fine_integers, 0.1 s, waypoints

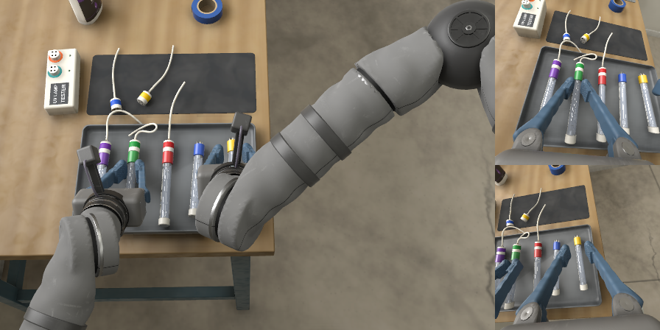R 525 55 71, 61 -24 -75, -37 -93 0, 31. L 587 223 34, 65 -32 -69, -41 -91 3, 13. Camera 168 188 903, 36 -16 -92, -41 -91 0
52534,5535,7080,27746,-5238,10371,3072,58659,22259,3350,26668,-5519,11275,1314

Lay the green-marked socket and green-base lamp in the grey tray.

52534,5543,7092,27757,-5217,10376,3072,58707,22349,2492,26712,-5471,11243,2327
